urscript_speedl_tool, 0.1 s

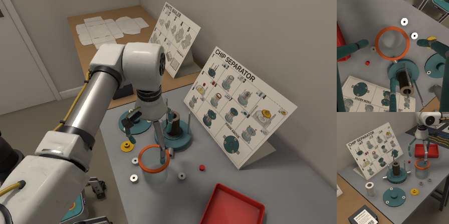R -49 528 375, 0 100 0, -37 0 93, 122, tips 0 -67 199, 58 33 200, -58 34 199. Base. Camera 705, -1 72 70, 100 1 0

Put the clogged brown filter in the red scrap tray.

speedl(in_tool([-0.162, 0.179, -0.014, 0.00, 0.00, 0.00]), a=5)
rq_move(77)
set_thumb([0.000, 0.000, 0.000])
set_index([0.000, 0.000, 0.000])
set_middle([0.000, 0.000, 0.000])
set_base([0.000, 0.000, 0.00])
